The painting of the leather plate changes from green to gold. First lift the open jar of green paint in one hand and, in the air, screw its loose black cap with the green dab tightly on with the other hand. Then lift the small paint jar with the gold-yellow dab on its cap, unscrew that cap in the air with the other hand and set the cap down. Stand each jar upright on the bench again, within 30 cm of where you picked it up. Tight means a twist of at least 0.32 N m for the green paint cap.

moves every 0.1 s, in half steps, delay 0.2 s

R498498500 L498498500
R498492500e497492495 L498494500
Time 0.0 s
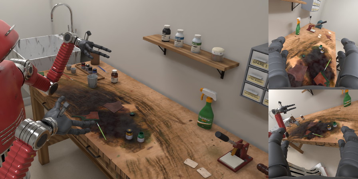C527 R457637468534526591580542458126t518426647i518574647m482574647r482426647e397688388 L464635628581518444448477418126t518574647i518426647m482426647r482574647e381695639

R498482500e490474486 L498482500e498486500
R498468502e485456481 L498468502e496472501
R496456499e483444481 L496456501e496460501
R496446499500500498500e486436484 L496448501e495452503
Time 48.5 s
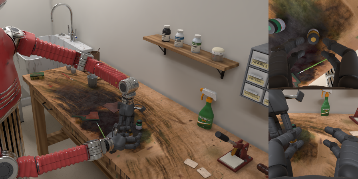C527 R513691514568517572573500431053t518466646i518535647m482534647r482466647e398676439 L505703545499600500474500404042t518529646i518471647m482471647r482529646e443635597

L498502500
hold
hold
Lt500499500i500502500m500502500r500499500
Lt500496500i500505500m500505500r500496500
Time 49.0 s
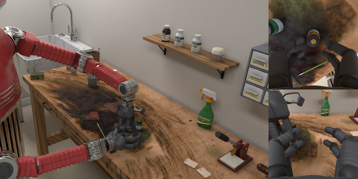C527 R513691514568517572573500431053t518466646i518535647m482534647r482466647e398676439 L505705545500600500474500404041t518529646i518472647m482471647r482529646e442636597

hold
Lt500496500i500505500m500505500r500496500
Lt500496500i500505500m500505500r500496500
Lt500496500i500505500m500505500r500496500
Lt500496500i500505500m500505500r500496500
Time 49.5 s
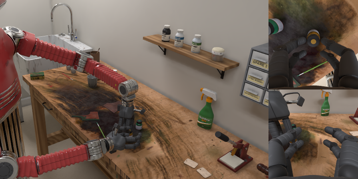C527 R513691514568517572573500431053t518466646i518535647m482534647r482466647e398676439 L505705545500600500474500404031t518524646i518477647m482476646r482525646e442636597

Lt500501500i500501499m500505500r500496500
Lt500501500m500505500r500496500
Li500500499m500505500r500496500
Lm500505500r500496500
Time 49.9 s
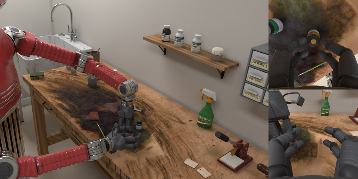C527 R513691514568517572573500431053t518466646i518535647m482534647r482466647e398676439 L505705545500600500474500404029t518524647i518478646m482483647r482520646e442636597

Lm500505500r500496500
Lm500505500r500496500
Lm500505500r500496500
Lm500505500r500496500
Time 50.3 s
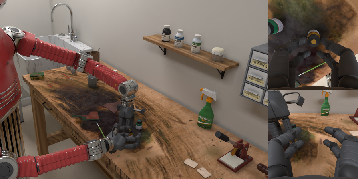C527 R513691514568517572573500431053t518466646i518535647m482534647r482466647e398676439 L505705545500600500474500404030t518524647i518478646m482488647r482516646e442636597

Lm500505500r500496500
Lm500505500r500496500
Lm500504500r500496500
Lr500496500
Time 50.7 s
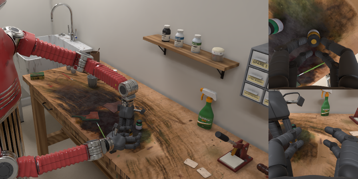C527 R513691514568517572573500431053t518466646i518535647m482534647r482466647e398676439 L505705545500600500474500404030t518524647i518478646m482493647r482512646e442636597

Lr500496500
Lr500495500
Lr500497500
Lt500488496i500517494m500518490r500483491
Lt500476490i500533484m500534478r500468479
Lt500468484i500543475m500543466r500459468
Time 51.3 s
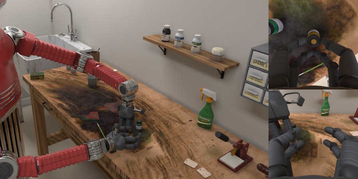C527 R513691514568517572573500431053t518466646i518535647m482534647r482466647e398676439 L505705545500600500474500404027t518522646i518479646m482495647r482507647e442636597

Lr500461469
Lm500541467r500460469
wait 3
L498494500
L498480500
L500464500
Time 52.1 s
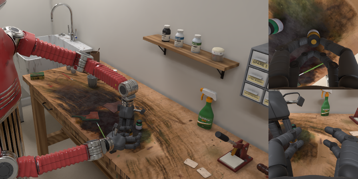C527 R513691514568517572573500431053t518466646i518535647m482534647r482466647e398676439 L505705545499600500474500404024t518520645i518481645m482497646r482506646e442636597

L500442502500502500500
L498424502500504500500
L498414502500504500500
L498412500500504500500
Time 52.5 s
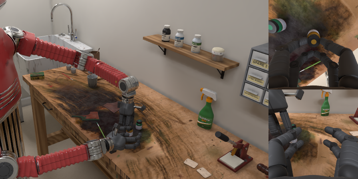C527 R513691514568517572573500431053t518466646i518535647m482534647r482466647e398676439 L505694545500600500472500404024t518520645i518481645m482497646r482506646e443631599

L500410498500504500500
L501412496500506500500
L503422482500514500500
L506438464500522500500
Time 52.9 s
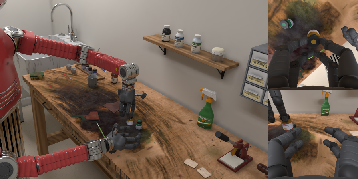C527 R513691514568517572573500431053t518466646i518535647m482534647r482466647e398676439 L505678545500600500470500405024t518520645i518481645m482497646r482506646e445623601

L514456437500536500500
L519472420500544500500
L520482414500548500500
L516486422500544500500
